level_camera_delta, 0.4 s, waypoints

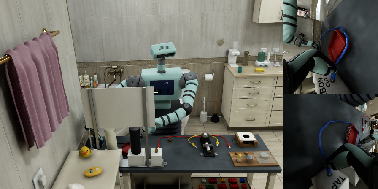R -370 1041 1430, -28 82 -51, 87 44 22, 0, tips 13 31 105, 14 45 106, 5 37 56. L -107 1043 1414, -18 84 -51, 94 0 -33, 0, tips 13 -31 106, 15 -46 106, 6 -37 54. Base. Camera 1089, -2 41 91, 100 5 0

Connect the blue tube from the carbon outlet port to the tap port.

R502502495498503500501t501510497i501489496m500500501 L497501488500485500501t500488496i501511497m500501503 B500500500
